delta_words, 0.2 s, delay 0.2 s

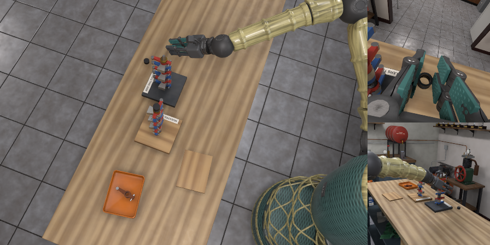R 4 1184 806, -81 50 31, 35 0 94, 23. Camera 1364, 4 93 37, 100 -4 0

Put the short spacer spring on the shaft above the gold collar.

R left 12 up 93 near 30 tipaway 0 close 23
